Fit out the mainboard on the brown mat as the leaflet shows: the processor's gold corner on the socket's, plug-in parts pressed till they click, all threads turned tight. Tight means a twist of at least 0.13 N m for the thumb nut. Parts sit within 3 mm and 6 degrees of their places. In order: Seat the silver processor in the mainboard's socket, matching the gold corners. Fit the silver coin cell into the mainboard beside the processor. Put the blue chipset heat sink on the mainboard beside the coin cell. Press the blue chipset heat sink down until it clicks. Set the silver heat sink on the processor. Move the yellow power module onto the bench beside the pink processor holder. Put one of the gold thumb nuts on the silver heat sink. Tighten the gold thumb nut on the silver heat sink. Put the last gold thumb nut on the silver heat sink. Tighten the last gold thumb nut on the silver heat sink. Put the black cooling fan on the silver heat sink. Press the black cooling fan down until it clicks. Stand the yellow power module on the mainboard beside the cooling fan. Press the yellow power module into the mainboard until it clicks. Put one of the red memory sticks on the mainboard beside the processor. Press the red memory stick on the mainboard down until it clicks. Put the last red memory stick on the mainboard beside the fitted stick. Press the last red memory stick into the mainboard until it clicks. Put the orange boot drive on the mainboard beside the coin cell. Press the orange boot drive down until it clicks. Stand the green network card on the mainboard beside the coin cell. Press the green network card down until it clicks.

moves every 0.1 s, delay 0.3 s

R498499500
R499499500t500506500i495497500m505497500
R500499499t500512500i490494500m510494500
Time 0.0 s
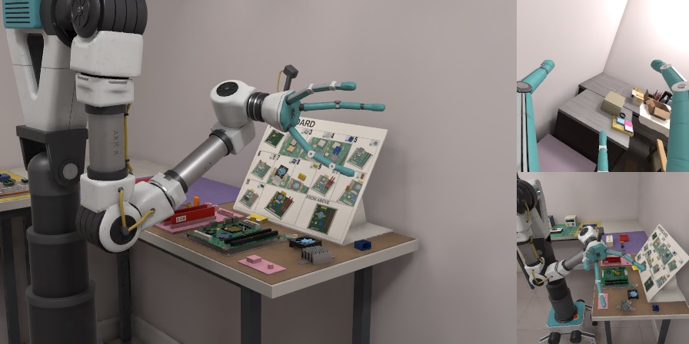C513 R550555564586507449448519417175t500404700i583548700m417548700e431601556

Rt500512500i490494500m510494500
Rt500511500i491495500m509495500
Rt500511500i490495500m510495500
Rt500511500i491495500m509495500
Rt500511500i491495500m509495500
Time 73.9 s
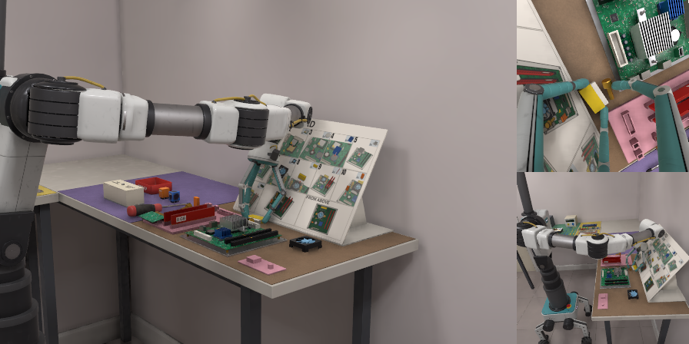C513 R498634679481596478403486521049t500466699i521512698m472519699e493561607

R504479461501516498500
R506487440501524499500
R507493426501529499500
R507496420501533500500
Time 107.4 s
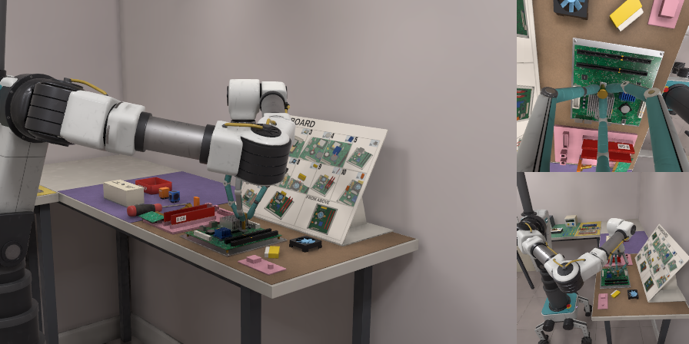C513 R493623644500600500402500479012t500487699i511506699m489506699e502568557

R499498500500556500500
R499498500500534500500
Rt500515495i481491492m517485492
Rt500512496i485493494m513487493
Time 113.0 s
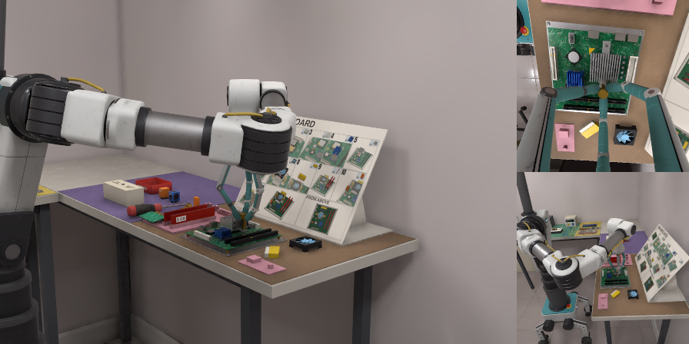C513 R493623644500600500599500516013t500487698i512505699m490507699e503563557

R498498500500576500500t500513496i480493493m517486492
R498498500500576500500t500511496i483495493m515488493e500502499
R498498500500577500500
R498498500500577500500t500512496i481494493m516487493
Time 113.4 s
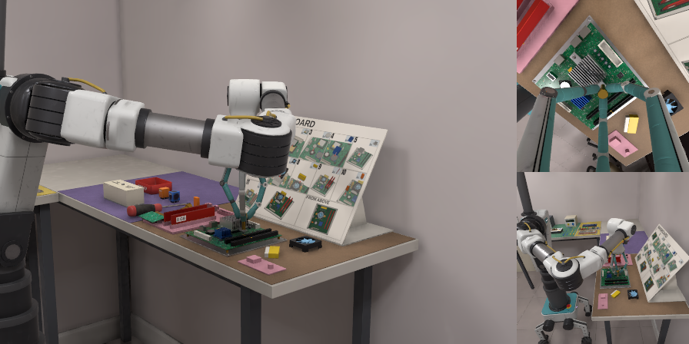C513 R493623644500600500578500438013t500487698i511505699m489507699e503564557

R498498500500577500500t500511496i483494493m515487493
R498498500500576500500t500513496i480493493m517486492
R498498500500576500500t500515494i478492491m520485490
R498498500500576500500t500517494i476491490m522484489
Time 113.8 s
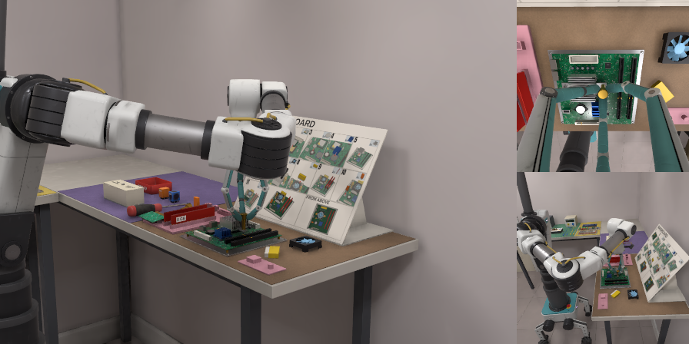C513 R493623644500600500507500400013t500487698i511506699m489507699e502565557

R498498500500577500500t500511496i483495494m515488493
R498498500500577500500t500512496i480494493m517486492
R498498500500577500500t500514495i478492491m520485490e499503500
R498498501500576500500t500517494i476491490m523484489
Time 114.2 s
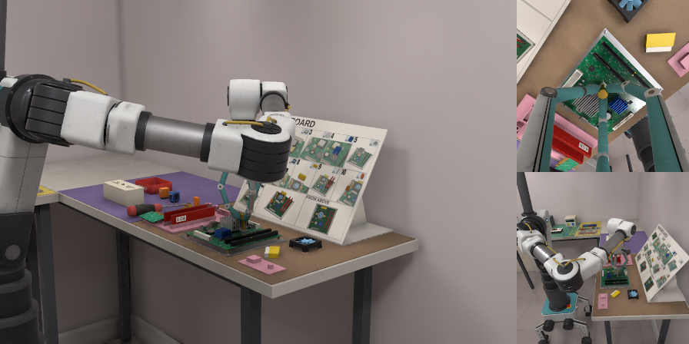C513 R493623644500600500431500427012t500487698i511506699m489506699e502567557

R498498501500576500500i477490490
R499498501500576500500
R499497501500577500500t500512496i483492493m518489493
R499497501500577500500t500504499i494497498m506496498
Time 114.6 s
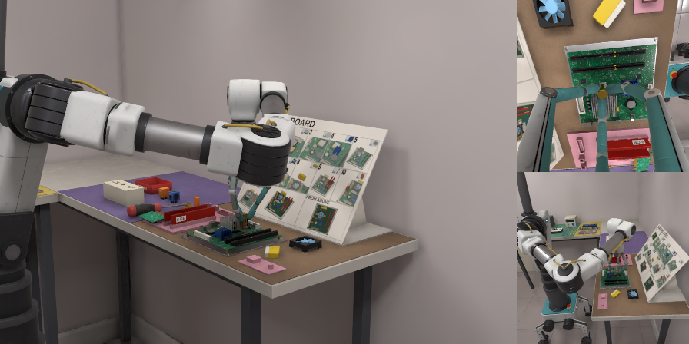C513 R493623644500600500400500502012t500487698i510507698m488505699e502568557

R499498500500573500500t500499500i500501500m499500500
R499498500500554500500t500499500i501501500
Rt500499500i501502500m498500500
Rt500498500i501501500m498501500
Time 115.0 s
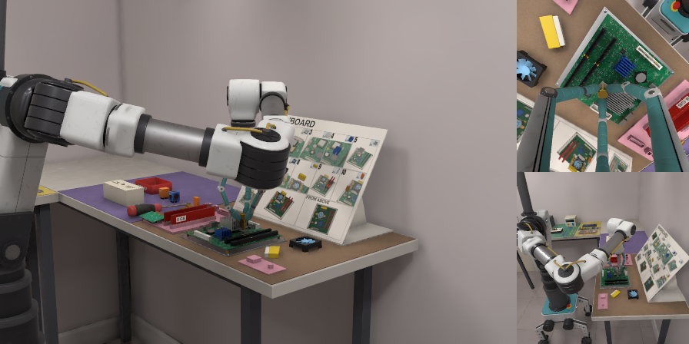C513 R493623644500600500434500575013t500487699i511506699m488506699e502570558

Rt500498500i501501500m498501500
Ri502501500m498501500
Rt500499500i502501500m498502500
Rt500498500i502501500
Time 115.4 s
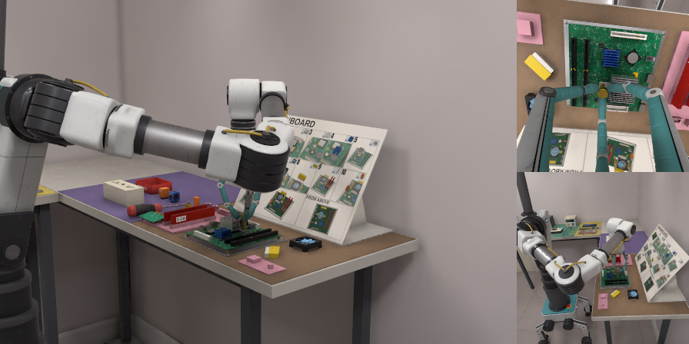C513 R493623644500600500474500596018t500485699i513508699m486507700e501571558

R498500500i502501500
R498500500500496500500t500498501
R498500500500477500500m500501500
R499500500500455500500
R499499501500438500500
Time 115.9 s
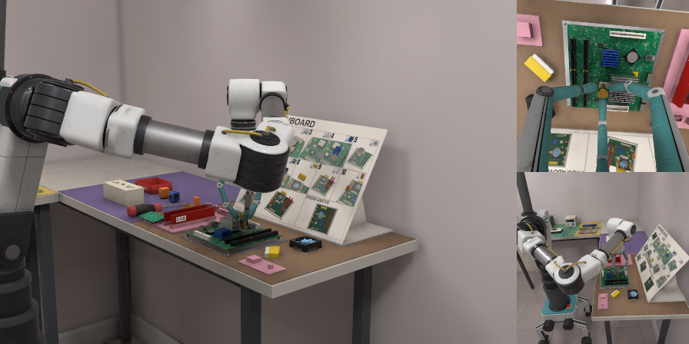C513 R493623644500600500475500597024t500482699i516509699m483509700e501571558

R499499501500429500500e501492497
R499498500500426500500
R498499500500424500500
R498499500500424500500
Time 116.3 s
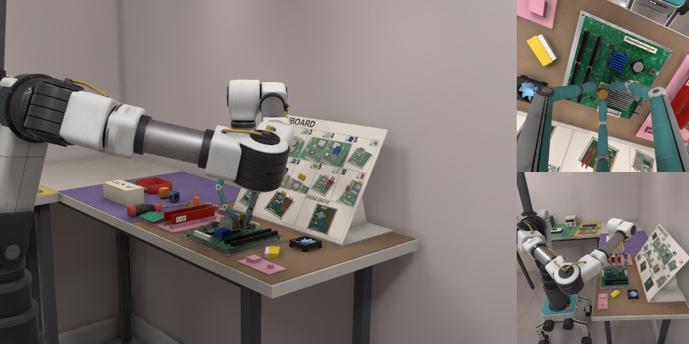C513 R493623644500600500441500581026t500480700i516510699m483510700e501571558

R499499500500424500500
R499498500500424500500
R499498500500423500500
R498499500500423500500
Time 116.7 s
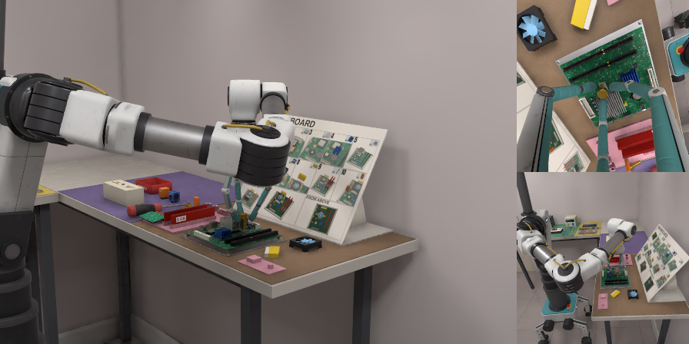C513 R493623644499600500401499514026t500480700i516510699m483510700e502568558

R498499500501423500500
R498498500501424500500
R498498500501424500500
R499499500500424500500
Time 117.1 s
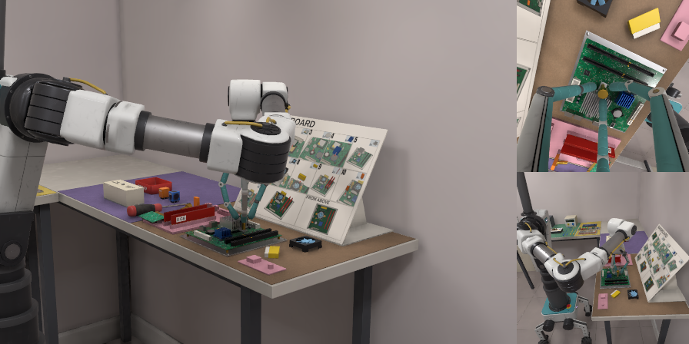C513 R493623644499600499423499436026t500480700i516510699m483510700e502567558

R499499500500424499500
R499499500500424500500e501493497
R499498500500423500500
R499498500500423500500
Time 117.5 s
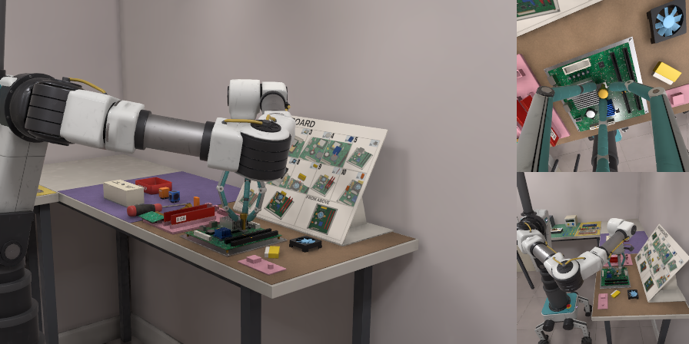C513 R493623644500600500495500400026t500480700i516510699m483510700e502566558

R499499500500423500500
R498499500500424500500
R498499500500424500500
R498499500500424500500
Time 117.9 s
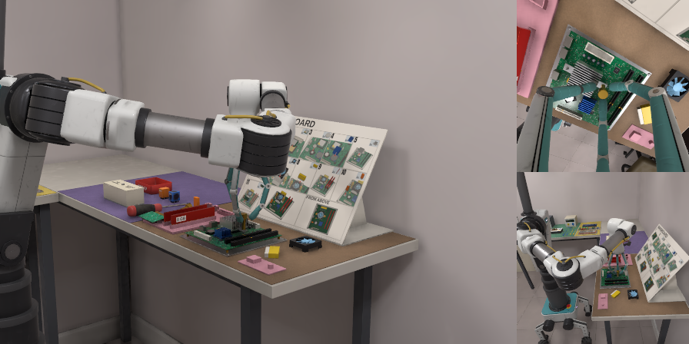C513 R493623644500600500570500429026t500480700i516510699m483510700e503564557

R499498500500424500500
R499498500500424500500
R499498500500424500500t500504500i498499500m503498500
R499499500500423500500t500506500i497498500m505497500
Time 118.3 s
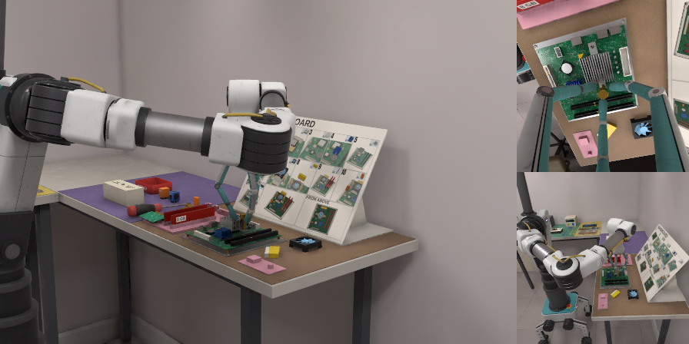C513 R493623644500600500600500503026t500480700i516510699m483510700e503563557

R498499500500427500500t500506500
R498499500500447500500t500505500i497498501m505497500
R499499500500474500500t500501500i497498501m501500500
R499499501500510500500i496498500
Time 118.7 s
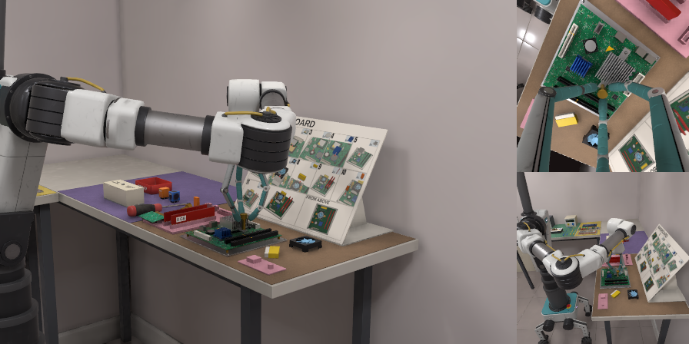C513 R493623644500600500565500576020t500484700i515509699m486508700e503562557

R499499501500540500500t500509497i492495496m511495496e500499499
R499499501500560500500t500515494i486492493m517490492
R498499500500570500500t500516494i485492493m518489492
R498498501500574500500i484493494m516488493
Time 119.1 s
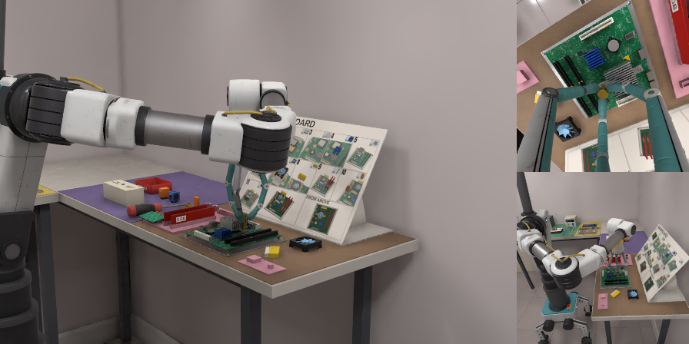C513 R493623644500600500531500595016t500486700i512507700m487507700e503562557

R498498501500576500500t500517494i482491492m518487492
R499498501500576500500t500518493i480490491m521485490
R499498500500577500500t500520492i478488490m523484489
R499498500500577500500t500517494i481491492m520485491
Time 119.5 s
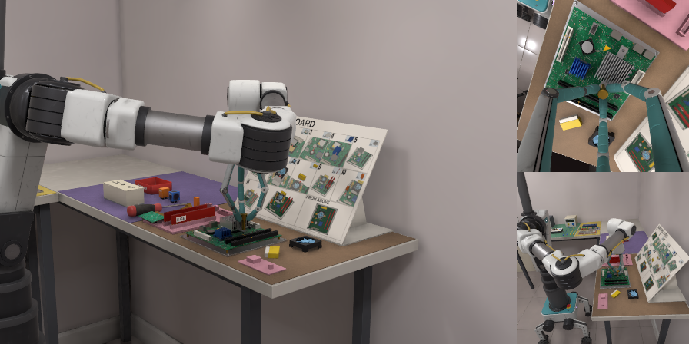C513 R493623644500600500584500554013t500488699i511506699m489507699e503562557

R499498500500577500500t500519493i479489491m522484490
R499498500500576499500t500520493i478489490m523483489
R499498500500576499500e500501499
R499498500500576499500t500518493i480490491m520484490
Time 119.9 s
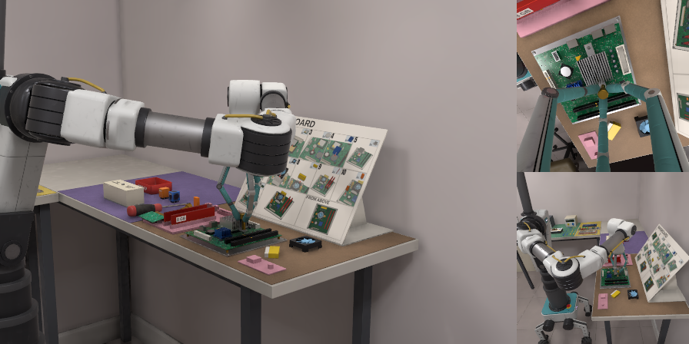C513 R493623644500600500597500474012t500488699i511506699m489507699e503564557

R499498500500577500500t500516495i482491493m518485492
R499498500500577500500t500515495i484492493m517486492
R498498500500577500500t500514496i485492494m516487493
R498498500500576500500t500516494i483491493m519486491
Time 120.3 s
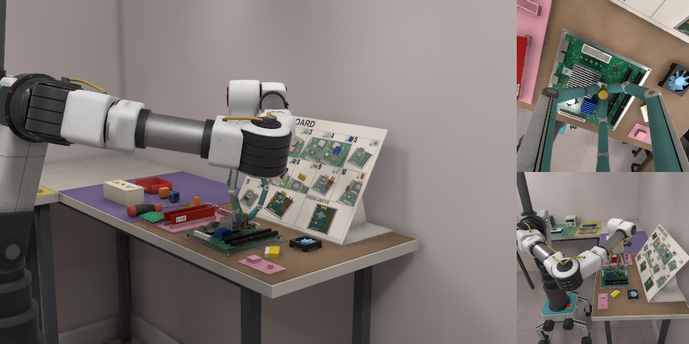C513 R493623644500600500547500411012t500488699i511507699m489507699e503565557

R498498500500576500500t500515495m517486492
R498498500500576500500t500514495i485492494m516487493
R498498500500577500500t500515495i484491494m517486492
R498498500500577500500t500514495i485492494m516487493
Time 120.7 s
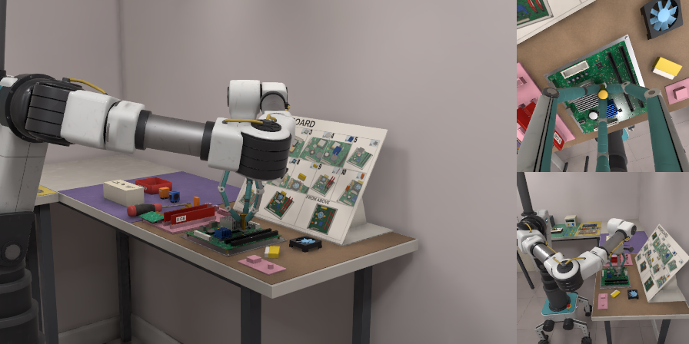C513 R493623644500600500466500406013t500488699i511507699m489506699e502566557

R498498500500577500500t500515494i483492493m517486492e499502500
R498498500500576500500t500514495i484492494m516487493
R498498501500576500500t500516494i482491492m518486491
R498498501500576500500t500514495i485492494m516487493
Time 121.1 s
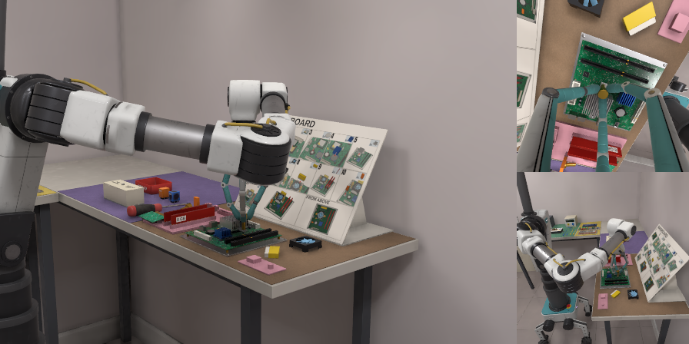C513 R493623644500600500408500462013t500488699i511507699m489506699e502568557

R498498501500577500500t500512496i487494495m513490494
R498498501500577500500t500504499i496498499m504496499
R498498501500573500500t500499500i500501500m499500500
R499498500500553500500t500499500i501501500m499501500
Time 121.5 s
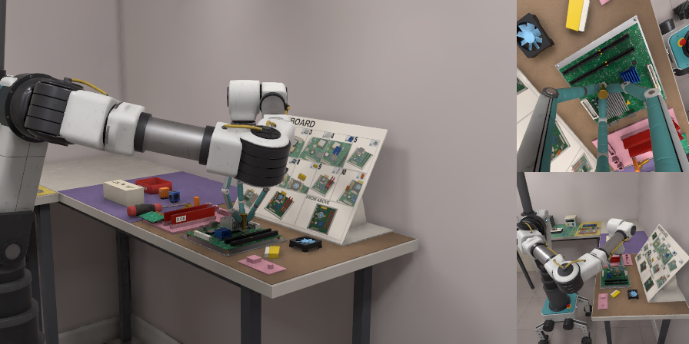C513 R493623644500600500409500542013t500488699i511507699m489506699e502569558

R499498500500531500500t500499500i501502500m498501500
Rt500499500i502501500m498501500
Rt500496499i504502500m496502500
hold
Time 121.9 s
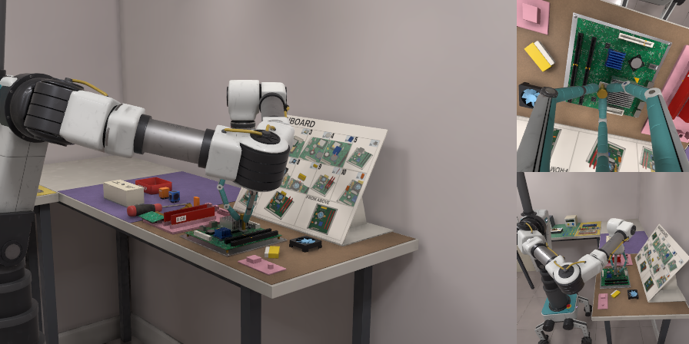C513 R493623644500600500464500593016t500485700i512507699m488507700e501571558

hold
R499499500500477500500t500499500
R499499500500454500500
R499499500500436500500
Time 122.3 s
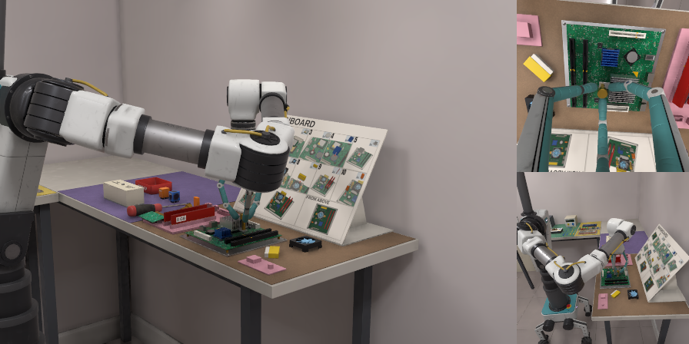C513 R493623644500600500475500597024t500481699i516509699m484509700e501571558

R498499500500428500500
R498498500500425500500
R498499500500424500500
R499499500500424500500e502492497
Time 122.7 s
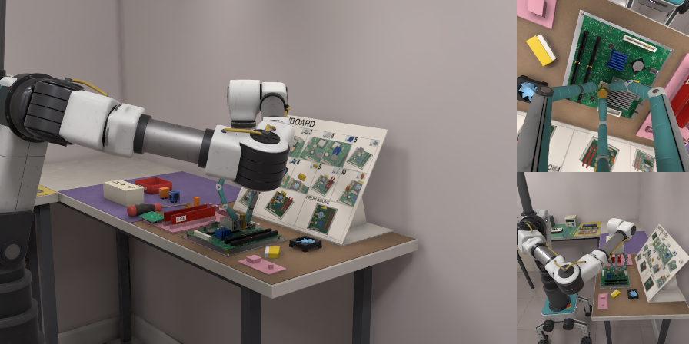C513 R493623644500600500442500581026t500481699i517510699m483509700e501571558

R499499500500424500500
R499498500500424499500
R498498500500424499500
R498498500500423500500
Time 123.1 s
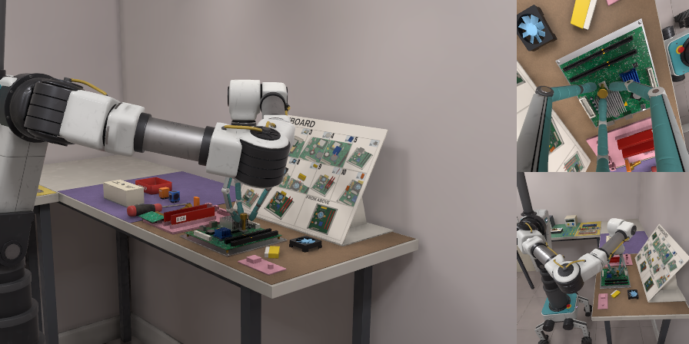C513 R493623644499600500401499514026t500481699i517510699m483509700e502569558

R498498500500423500500
R499499500500423500500
R499499500500424500500
R499499500500424500500
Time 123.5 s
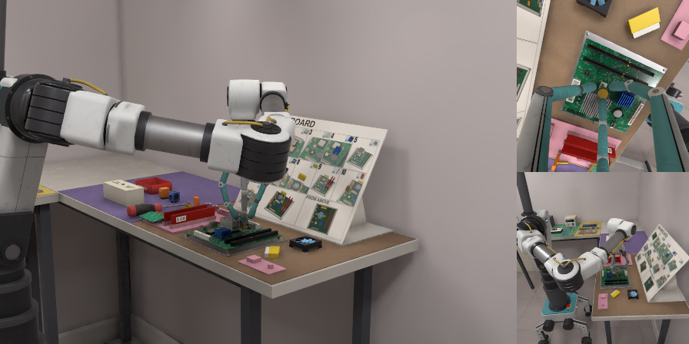C513 R493623644500600500423500437026t500481699i517510699m483509700e502567558

R499499500500424500500
R499499500500423500500
R498499500500423500500
R498499500500424500500e500495496
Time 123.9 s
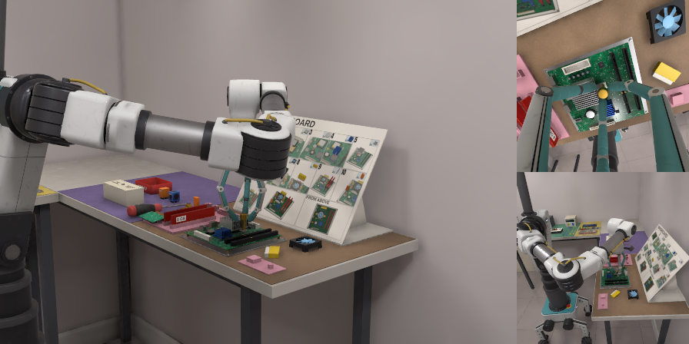C513 R493623644500600499495499400026t500481699i517510699m483509700e502566558

R498499500500424500500
R499498500500424500500
R499498500500423500500
R499499500500423500500
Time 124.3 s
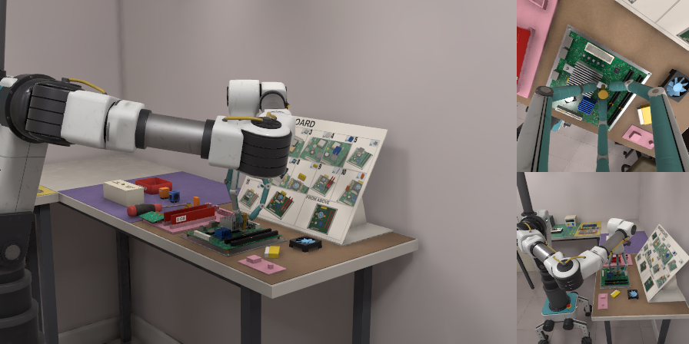C513 R493623644500600500570500429026t500481699i517510699m483509700e503565558

R499499500500424500500
R498498500500424500500
R499498500500424500500
R499499500500423500500
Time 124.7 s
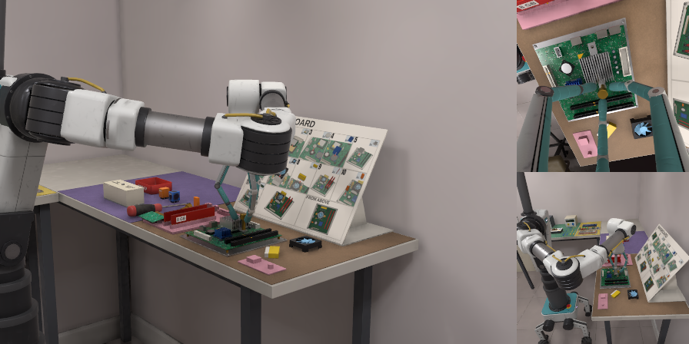C513 R493623644500600500600500504026t500481699i517510699m483509700e503563557

R499499500500427500500
R498499500500446500500
hold
hold
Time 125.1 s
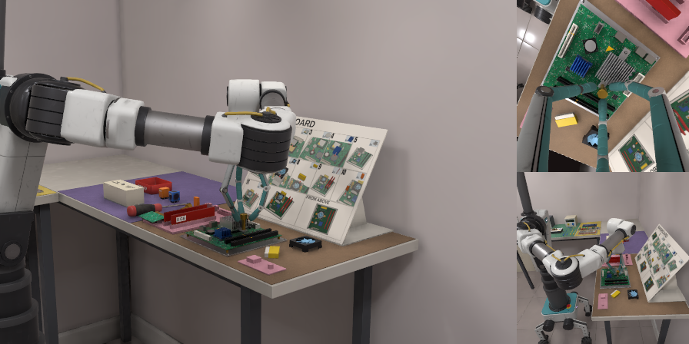C513 R493623644500600500565500576026t500481699i517510699m483509700e503562557

Rt500502501i498499500m503499500
Rt500504501i496498500m505497500
Rt500504500
Rt500506500i496498500m505497500
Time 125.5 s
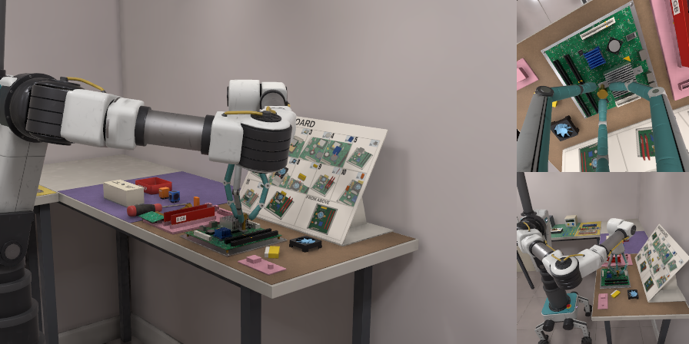C513 R493623644500600500525500597026t500481699i517510699m483509700e503562557

Rt500501499i500499500m501499499
Rt500509497i490494496m512493495
Rt500515494i482490492m520489491
Rt500520492i477487489m525486488
